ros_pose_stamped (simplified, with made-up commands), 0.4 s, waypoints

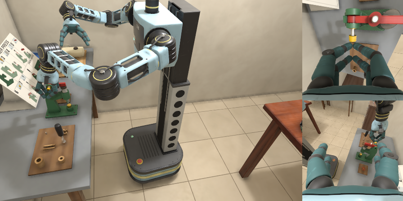R 421 -142 1102, -7 89 -46, 98 16 15, 112, tips 19 -66 131, 19 66 131, -19 66 131, -19 -66 131. L 575 94 970, 30 -4 -95, -95 9 -31, 0, tips 19 8 131, 19 -8 131, -19 -8 131, -19 7 131. Base. Camera 352 908 1574, -25 -71 -66, -95 30 4
right_pose: {position: {x: 0.4210, y: -0.1415, z: 1.1025}, orientation: {x: -0.524, y: -0.675, z: -0.385, w: 0.350}}
right_gripper: {position: 0.1117}
right_thumb: {thumb_x: 0.0186, thumb_y: -0.0658, thumb_z: 0.1312}
right_index: {index_x: 0.0186, index_y: 0.0657, index_z: 0.1312}
right_middle: {middle_x: -0.0186, middle_y: 0.0657, middle_z: 0.1312}
right_ring: {ring_x: -0.0186, ring_y: -0.0657, ring_z: 0.1312}
left_pose: {position: {x: 0.5745, y: 0.0940, z: 0.9700}, orientation: {x: -0.662, y: 0.733, z: -0.119, w: 0.100}}
left_gripper: {position: 0.0000}
left_thumb: {thumb_x: 0.0185, thumb_y: 0.0080, thumb_z: 0.1307}
left_index: {index_x: 0.0186, index_y: -0.0079, index_z: 0.1305}
left_middle: {middle_x: -0.0186, middle_y: -0.0078, middle_z: 0.1310}
left_ring: {ring_x: -0.0186, ring_y: 0.0075, ring_z: 0.1307}
base: {forward: 0.0000, left: 0.0000, turn_left: 0.000}

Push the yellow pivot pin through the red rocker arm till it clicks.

left_pose: {position: {x: 0.5741, y: 0.0873, z: 0.9695}, orientation: {x: -0.662, y: 0.733, z: -0.119, w: 0.100}}
left_thumb: {thumb_x: 0.0185, thumb_y: -0.0129, thumb_z: 0.1194}
left_index: {index_x: 0.0186, index_y: 0.0220, index_z: 0.1123}
left_middle: {middle_x: -0.0186, middle_y: 0.0230, middle_z: 0.1118}
left_ring: {ring_x: -0.0186, ring_y: -0.0229, ring_z: 0.1125}
base: {forward: 0.0000, left: 0.0000, turn_left: -0.001}
